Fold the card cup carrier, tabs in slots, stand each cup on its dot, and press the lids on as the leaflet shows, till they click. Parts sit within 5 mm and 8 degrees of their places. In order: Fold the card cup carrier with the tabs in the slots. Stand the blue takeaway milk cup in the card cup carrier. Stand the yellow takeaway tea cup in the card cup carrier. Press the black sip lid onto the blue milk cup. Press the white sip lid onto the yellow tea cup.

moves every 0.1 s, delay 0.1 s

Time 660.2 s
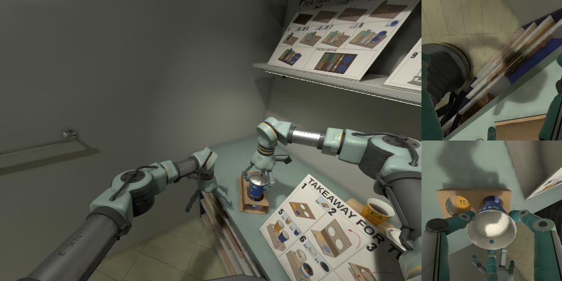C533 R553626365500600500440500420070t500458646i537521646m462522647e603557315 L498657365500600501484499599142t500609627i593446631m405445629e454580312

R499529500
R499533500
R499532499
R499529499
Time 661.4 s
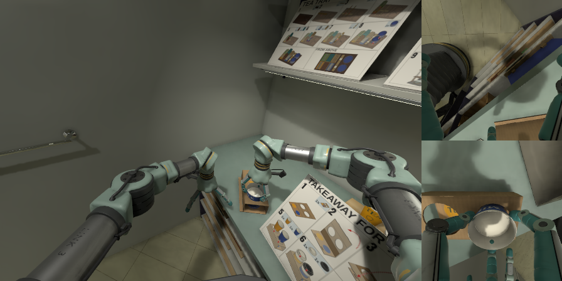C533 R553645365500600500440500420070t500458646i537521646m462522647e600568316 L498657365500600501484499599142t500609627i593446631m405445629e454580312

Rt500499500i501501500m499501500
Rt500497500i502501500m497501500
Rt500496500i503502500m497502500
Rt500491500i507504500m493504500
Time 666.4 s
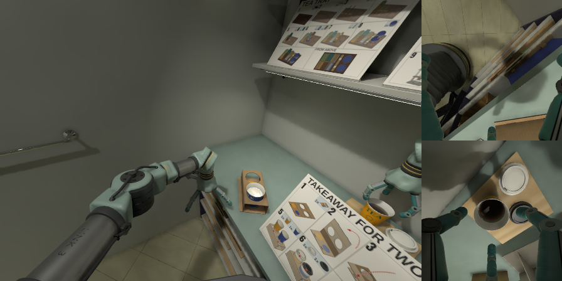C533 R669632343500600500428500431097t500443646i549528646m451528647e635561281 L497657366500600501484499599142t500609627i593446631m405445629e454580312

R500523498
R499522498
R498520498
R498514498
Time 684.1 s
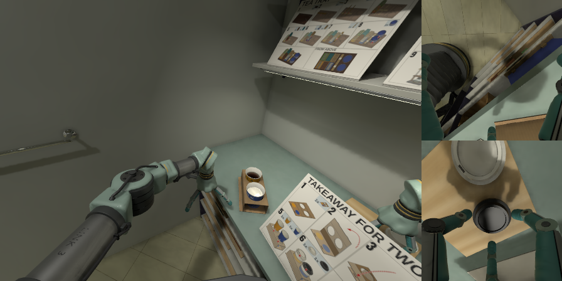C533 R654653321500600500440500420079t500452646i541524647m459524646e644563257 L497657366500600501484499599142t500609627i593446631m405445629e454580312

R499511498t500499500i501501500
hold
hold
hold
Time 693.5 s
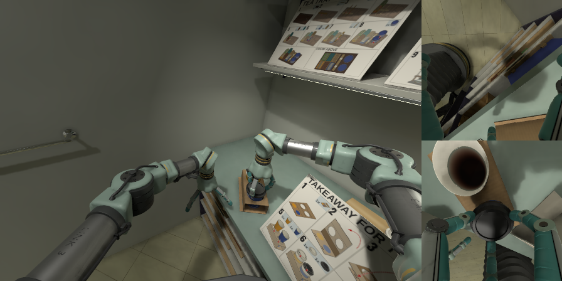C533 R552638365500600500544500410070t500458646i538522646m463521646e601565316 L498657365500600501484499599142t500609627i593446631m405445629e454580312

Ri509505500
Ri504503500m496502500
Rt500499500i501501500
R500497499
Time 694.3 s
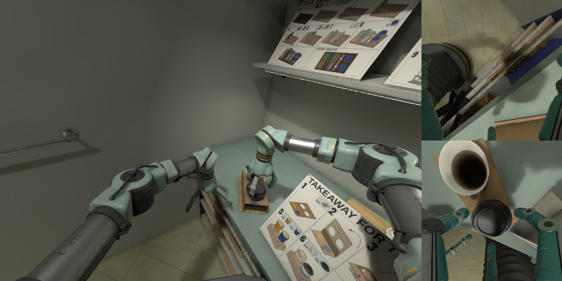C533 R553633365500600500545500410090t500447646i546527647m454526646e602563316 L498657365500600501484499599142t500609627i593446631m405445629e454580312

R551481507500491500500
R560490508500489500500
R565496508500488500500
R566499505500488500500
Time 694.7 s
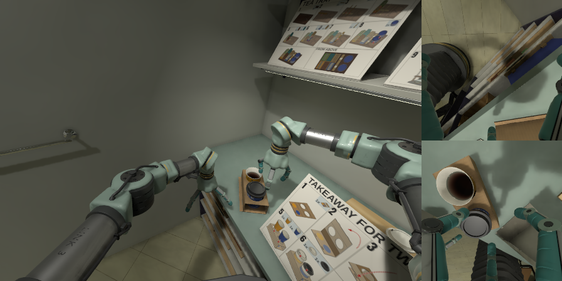C533 R569627368500600500553500415090t500447646i546527647m454526646e609558311 L498657365500600501484499599142t500609627i593446631m405445629e454580312

R566501499500488499500
R566502493500488499500
R565503487500487500500
R564505481500487500500
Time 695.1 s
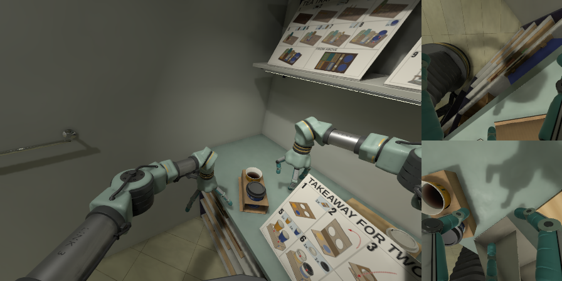C533 R590628368500600499565500424090t500447646i546527647m454526646e617558304 L498657365500600501484499599142t500609627i593446631m405445629e454580312

R563507475501488500500
R560508471501488499500
R559508468500489499500
R558508467500488500500
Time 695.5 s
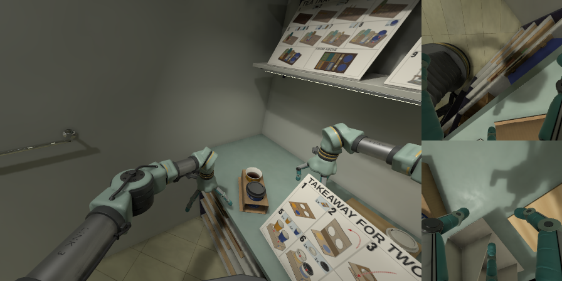C533 R611630361500600500575500434090t500447646i546527647m454526646e626559294 L498657365500600501484499599142t500609627i593446631m405445629e454580312

R558508466500489500500
R558509466500489500500
R558509467500489500500
R558508467500488500500
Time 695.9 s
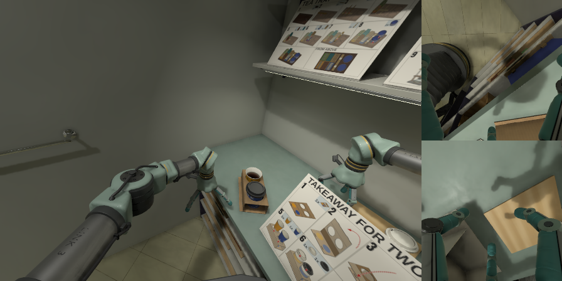C533 R628633352500600500582500442090t500447646i546527647m454526646e634560282 L497657366500600501484499599142t500609627i593446631m405445629e454580312

R558508467500488499500
R558508467500488499500
R558508466500489499500
R558508466500489500500
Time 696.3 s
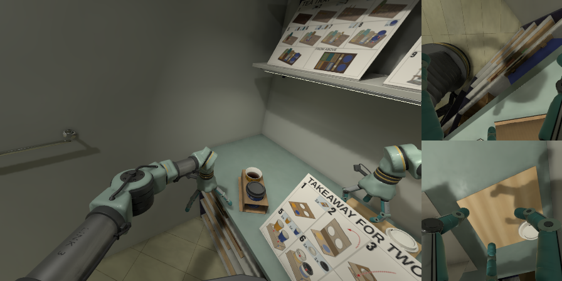C533 R647637341500600500589500454090t500447646i546527647m454526646e639561273 L497657366500600501484499599142t500609627i593446631m405445629e453580312

R558508467500489500500
R558508467500488500500
R558508467500488499500
R557508467500488499500
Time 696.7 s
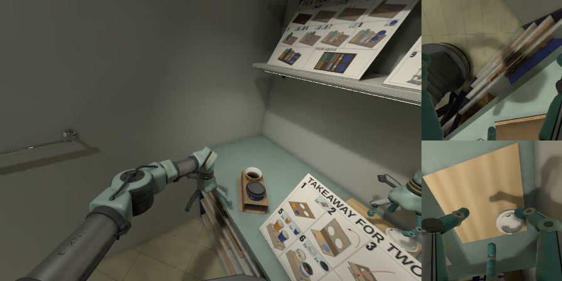C533 R669641330499600500594501467090t500447646i546527647m454526646e641562268 L497657366500600501484499599142t500609627i593446631m405445629e453580312

R542505475500491499500
R524502485
hold
hold
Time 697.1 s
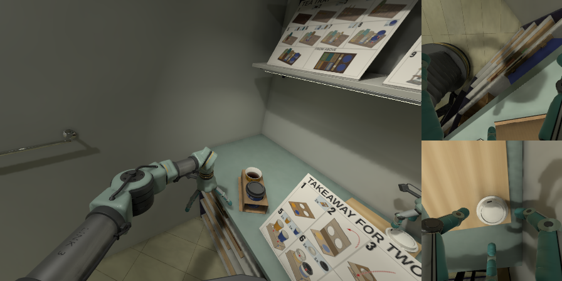C533 R682643323500600500597500476090t500447646i546527647m454526646e640564269 L497657366500600501484499599142t500609627i593446631m405445629e453580312

hold
hold
R498509497t500501500m501500500
R498520496501500500500t500505500i495497500m505497500
R498527497t500504500i497498500m503498500
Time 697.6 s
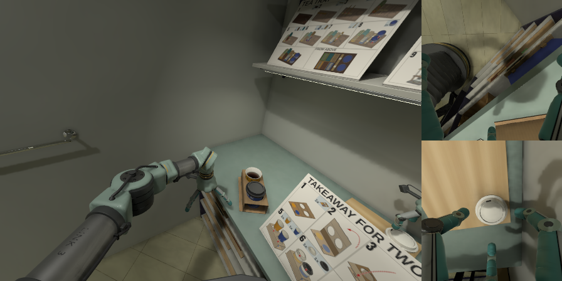C533 R683644322500600499597500476089t500447646i546527647m455526646e640564269 L497657366500600501484499599142t500609627i593446631m405445629e453580312

R498527498i497498500m503498500
R498526499t500506499i492495499m508495499
R498524498t500502500i497498500m503498500
R498516498t500500501i501500500m499501500
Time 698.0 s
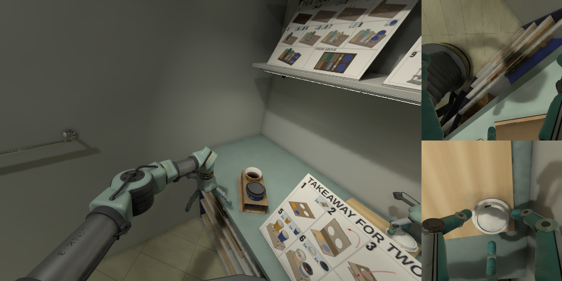C533 R683654322500600500597500476075t500454646i539523646m461522646e639568272 L497657366500600501484499599142t500609627i593446631m405445629e453580312

R498508498
hold
hold
hold
hold
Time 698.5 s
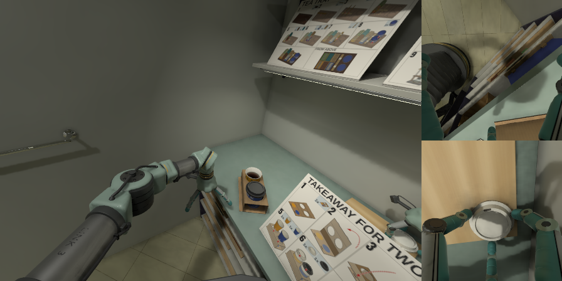C533 R683658322500600500597500477080t500452647i542524646m459524646e638571274 L497657366500600501484499599142t500609627i593446631m405445629e453580312

Rt500504499i496498500m503498500
Rt500505499m504497500
Rt500500499i496498500
Rt500498500i496497500m504498500
Rm504498500
Ri496498500m504498500
Ri496498500m504498500
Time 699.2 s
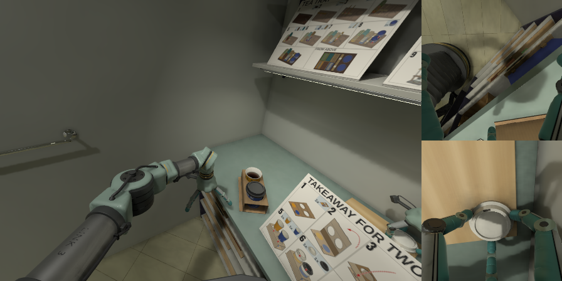C533 R683658322500600500597500477073t500453646i538522647m463521646e638571274 L497657366500600501484499599142t500609627i593446631m405445629e453580312

Ri495498500m504498500
Ri499500500m504498500
Rt500501500i498500500m501499500
Rt500505500i494497499m506497499
Rt500508499i489494498m510494498
Rt500509499i487493497m512493497
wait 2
R497496499
R497492499
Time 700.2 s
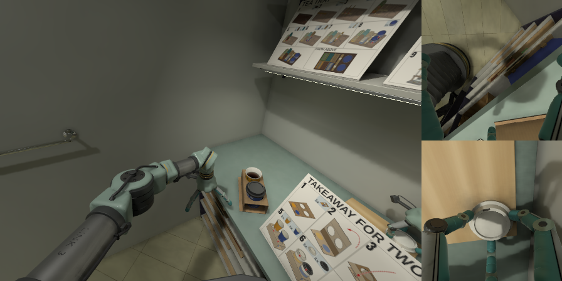C533 R683658322500600500597500477069t500456646i538521647m464520646e638571274 L497657366500600501484499599142t500609627i593446631m405445629e454580312

R497481499500497500500
R495470500500493500500
R483465505500490500500
R469465513500489500500
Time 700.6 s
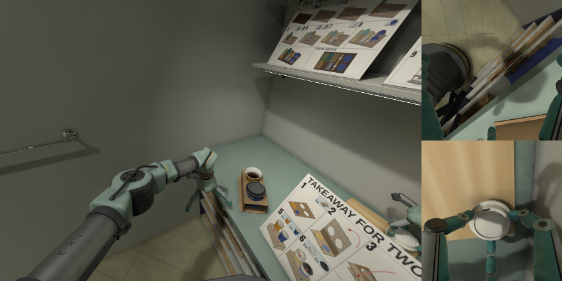C533 R682653322500600500598500479069t500456646i537521647m464520647e639569271 L497657366500600501484499599142t500609627i593446631m405445629e453580312

R455471521500490500500
R446477527500492500500
R441481530500493500500
R440483531500493500500e495493515 Le505501499
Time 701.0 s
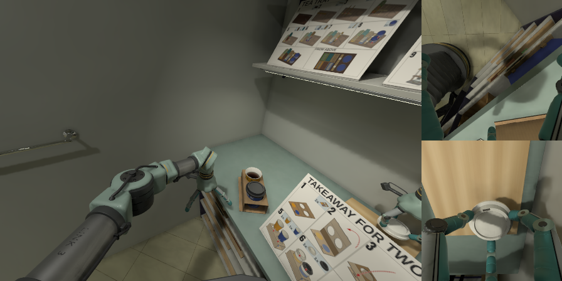C533 R671644328500600500600500491069t500456646i537521647m464520647e641563267 L497657366500600501484499599142t500609627i593446631m405445629e453580312

R439484531500493500500
R439484531500493500500
R439484531500493501500
R439484531500493501500
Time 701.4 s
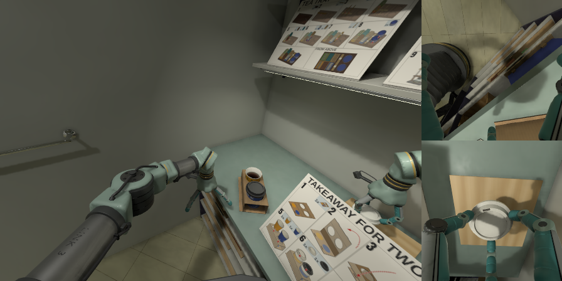C533 R651639339501600500600499499069t500456646i537521647m464520647e640561271 L497657366500600501484499599142t500609627i593446631m405445629e453580312

R440484531500493501500
R440484531500493500500
R439484531500493500500
R439484531500493500500
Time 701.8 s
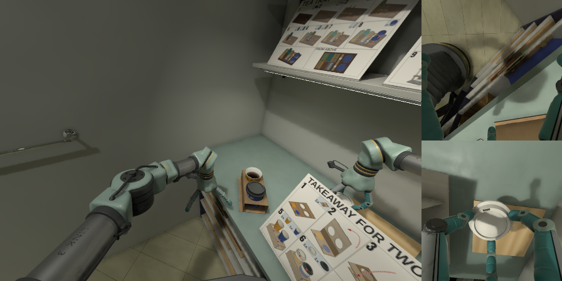C533 R634635348500600500600500506069t500456646i537521647m464520647e636560280 L497657366500600501484499599142t500609627i593446631m405445629e454580312

R439484531500493500500
R439484530501493500500
R439484530501492500500
R439485530500491500500
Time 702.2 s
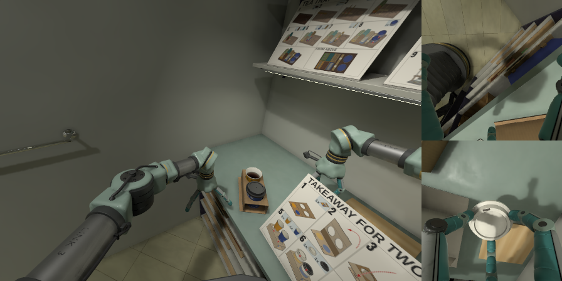C533 R612630360500600500599500514069t500456646i537521647m464520647e628558292 L497657365500600501484499599142t500609627i593446631m405445629e454580312

R439486531500489500500
R440488531500486500500
R442491530501483500500
R445494528501480500500
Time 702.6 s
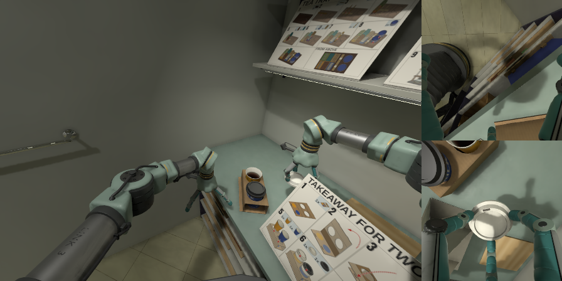C533 R593626370500600500597500526069t500456646i537521647m464520647e617556304 L498657365500600501484499599142t500609627i593446631m405445629e454580312

R447496527501478500500
R448498526500479500500
R449499525500481500500
R451499524500484500500
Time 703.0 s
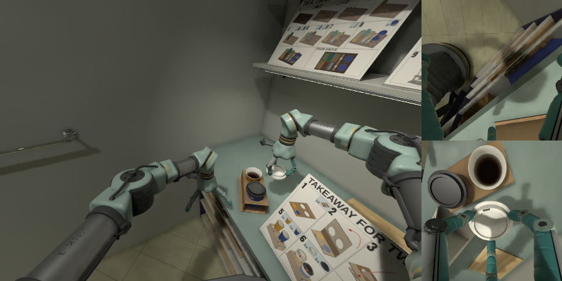C533 R576625380500600500588500548069t500456646i537521647m464520647e603555315 L498657365500600501484499599142t500609627i593446631m405445629e454580312

R452499523501486500500
R455499521501487500500
R468499515
R482499507
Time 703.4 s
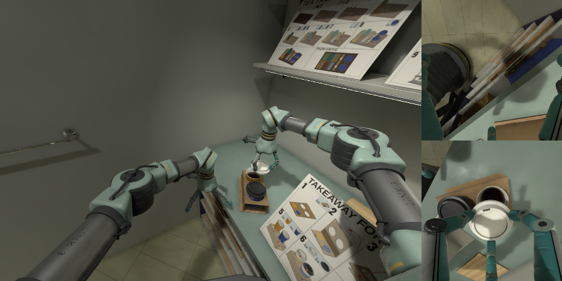C533 R560625388500600500578500562069t500456646i537521647m464520647e587556323 L498657365500600501484499599142t500609627i593446631m405445629e454580312

R494498501
hold
hold
hold
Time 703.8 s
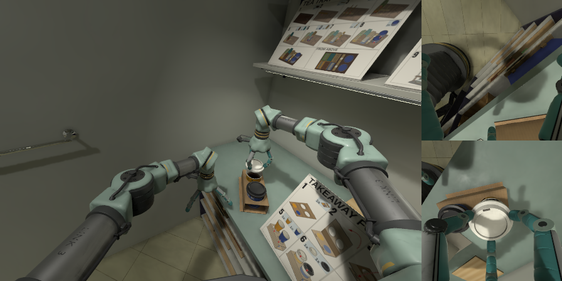C533 R556625391500600500576500565069t500456646i537521647m464520647e582556324 L498657365500600501484499599142t500609627i593446631m405445629e454580312

hold
R500508498500499500500
R501517498
R502525497
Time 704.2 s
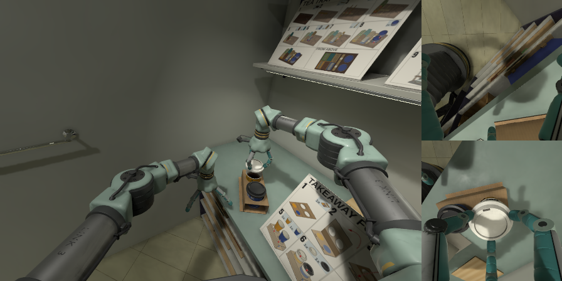C533 R556625391500600501576500565069t500456646i537521647m464520647e582557325 L498657365500600501484499599142t500609627i593446631m405445629e454580312

R502527497
R501522497
R500517497
R499511498500500500500
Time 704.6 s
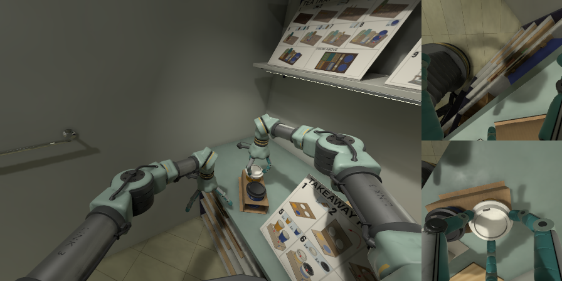C533 R557635390500600500575500566069t500456646i537521647m464520647e581562325 L498657365500600501484499599142t500609627i593446631m405445629e454580312

R499509498
R499508498
R499508497
R499509497
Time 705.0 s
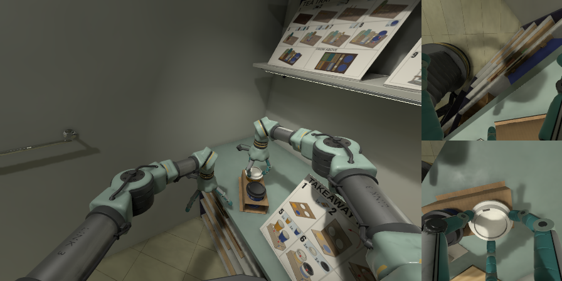C533 R557637391500600500575500566069t500456646i537521646m464520646e581564325 L498657365500600501484499599142t500609627i593446631m405445629e454580312

R499508497
R499504497
R500500497
hold
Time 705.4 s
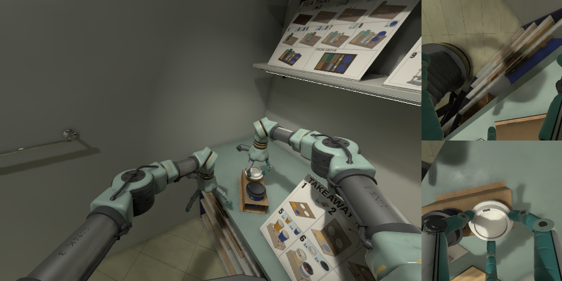C533 R557638391500600501575500566069t500456646i537521646m463520646e580564326 L498657366500600501484499599142t500609627i593446631m405445629e455580312

hold
hold
R499498498
hold
hold
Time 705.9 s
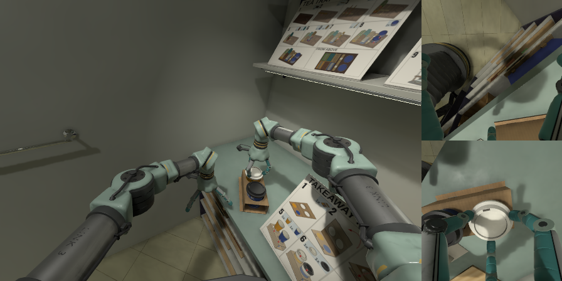C533 R557638391500600500575500566069t500456646i537521646m464520646e581564325 L498657365500600501484499599142t500609627i593446631m405445629e454580312

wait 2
Rt500504499i491495498m509496498
Rt500498500i500501500m500501500
Rt500492500i507505500m492506500
Rt500492500i509506500m490507500
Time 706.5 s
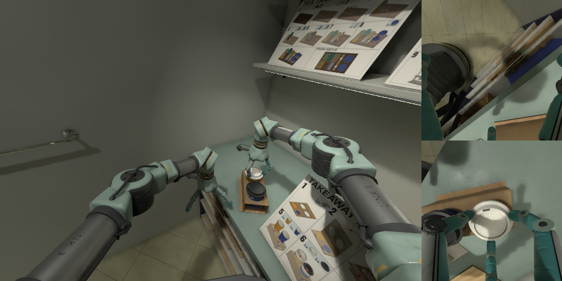C533 R557638391500600500575500566071t500455646i537521646m463520646e580564325 L498657365500600501484499599142t500609627i593446631m405445629e454580312

Rt500493500i509505500
Rt500497500i504502500m496503500
Rt500499500m499501500
R499497497
R499486497
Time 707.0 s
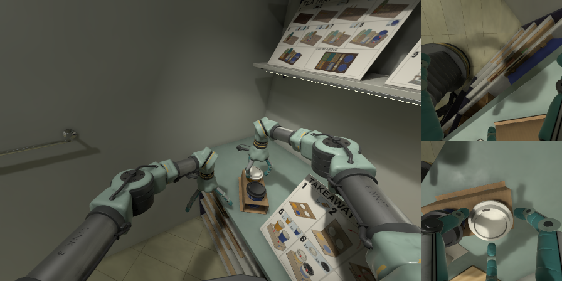C533 R557638391500600500575500566090t500447646i546526647m454526646e580564325 L498657365500600501484499599142t500609627i593446631m405445629e454580312

R500472497
R505460496
R512455495
R527460492
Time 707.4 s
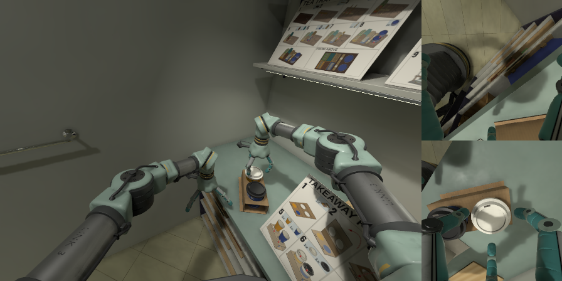C533 R557631390500600500575500566090t500447646i546526647m454526646e582560324 L498657365500600501484499599142t500609627i593446631m405445629e454580312

R542470489
R553479486
R559483485
R560484485
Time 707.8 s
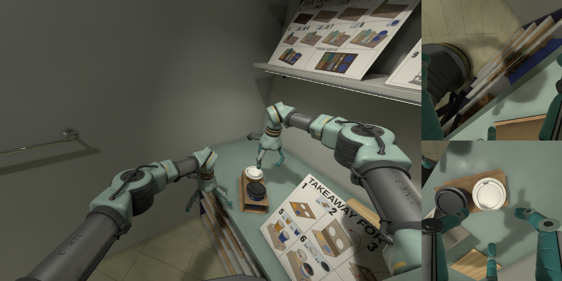C533 R569620388500600500575500566090t500447646i546526647m454526646e592553321 L498657365500600501484499599142t500609627i593446631m405445629e454580312

R559484486
R544488489
hold
R508496496
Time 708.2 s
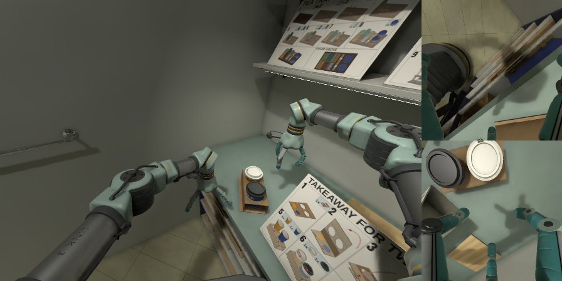C533 R587616384500600500575500566090t500447646i546526647m454526646e603550315 L498657365500600501484499599142t500609627i593446631m405445629e454580312

hold
hold
hold
hold
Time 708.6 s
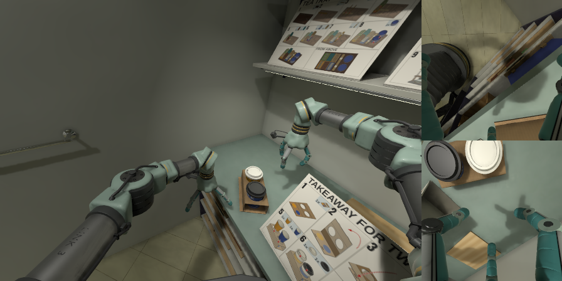C533 R590615384500600500575500566090t500447646i546526647m454526646e604550314 L498657365500600501484499599142t500609627i593446631m405445629e454580312

hold
hold
hold
hold
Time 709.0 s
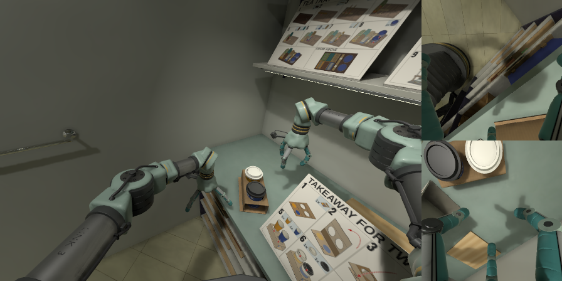C533 R590615384500600500575500566090t500447646i546526647m454526646e604550314 L498657365500600501484499599142t500609627i593446631m405445629e454580312

hold
hold
hold
hold
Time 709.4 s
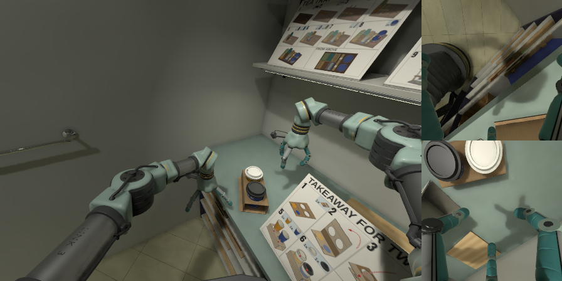C533 R590615384500600500575500566090t500447646i546526647m454526646e604550314 L498657365500600501484499599142t500609627i593446631m405445629e454580312

done
